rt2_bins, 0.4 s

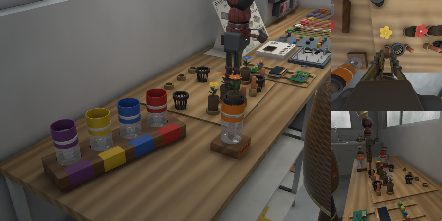R 441 123 135, 0 0 -100, 37 -93 0, 16. Base. Camera -304 927 614, 72 -51 -47, -59 -81 -3

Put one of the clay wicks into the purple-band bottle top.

0 131 149 186 129 129 124 231 128 128 128
